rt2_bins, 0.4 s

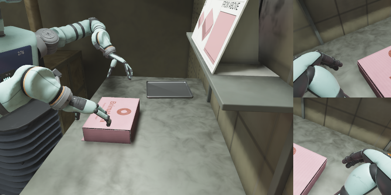R 542 -157 985, -9 46 -88, 99 14 -3, 81, tips 13 -10 103, 18 89 104, 4 89 105. L 470 217 984, 9 -46 -88, -97 -25 3, 81, tips 13 11 103, 18 -87 105, 3 -89 105. Base. Camera 857 -648 1327, -26 87 -43, 96 28 0

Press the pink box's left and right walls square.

0 128 128 128 128 128 128 0 128 128 128 128 128 128 128 128 128 128 129 129 128 128 128 0 128 128 128 128 128 128 128 128 128 128 128 128
